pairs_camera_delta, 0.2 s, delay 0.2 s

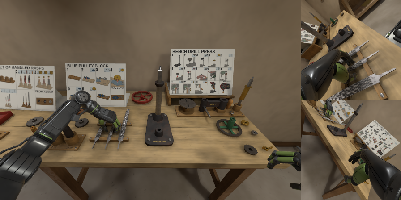R 415 234 365, -13 68 73, -50 -68 54, 48, tips 15 16 124, 24 78 125, 6 79 125, -10 41 65, -21 39 60. L -213 164 632, 0 83 56, -100 0 1, 33, tips 15 -23 124, 24 -71 125, 6 -71 125, -10 -40 66, -22 -39 60. Base. Camera 516, 0 -82 -57

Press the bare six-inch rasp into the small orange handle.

R: position x=+0 y=+0 z=+0 rotation rx=+0.0 ry=+0.1 rz=-0.1 grip=+1 thumb thumb_x=+0 thumb_y=+0 thumb_z=+0 ring ring_x=+0 ring_y=+0 ring_z=+0 little little_x=+1 little_y=+0 little_z=+0 | L: position x=+0 y=+5 z=+4 rotation rx=+0.1 ry=+0.0 rz=+0.0 thumb thumb_x=+0 thumb_y=+0 thumb_z=+0 index index_x=+0 index_y=+0 index_z=+0 middle middle_x=+0 middle_y=+1 middle_z=-1 ring ring_x=+0 ring_y=+0 ring_z=-1 little little_x=+0 little_y=+0 little_z=+0 | base forward=+0 left=+0 turn_left=+0.0
